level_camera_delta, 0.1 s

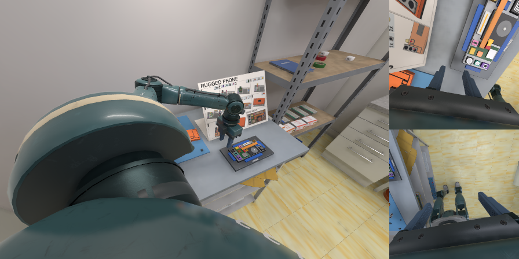R 322 192 -36, 0 100 0, 53 0 -85, 110. L 145 491 446, 0 100 1, 50 1 -86, 42. Base. Head 58 43. Camera 562, 0 68 73, 100 0 0

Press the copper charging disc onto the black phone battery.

R500500500 L434500496499494500500 B500500500
